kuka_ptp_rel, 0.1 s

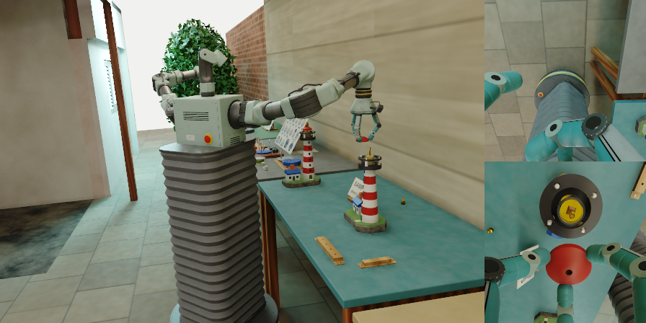R joints 72 120 -57 98 -128 134 -5, 141 -657 348, 0 0 -100, -47 88 0, 42, tips 0 -26 146, 28 16 146, -25 15 146. L joints 132 56 -120 89 -109 120 -29, 473 400 387, -1 0 -100, 96 -28 -1, 77, tips 0 -26 106, 49 -28 147, -49 -28 146. Torso joints 416. Base. Camera -1324 -1180 643, 78 59 -23, 59 -81 -7

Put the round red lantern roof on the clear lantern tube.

R: PTP_REL {A1 1.24, A2 0.39, A3 -1.92, A4 0.05, A5 0.18, A6 -1.19, A7 -0.01}
R: GRIP(27.5)
L: GRIP(76.2)
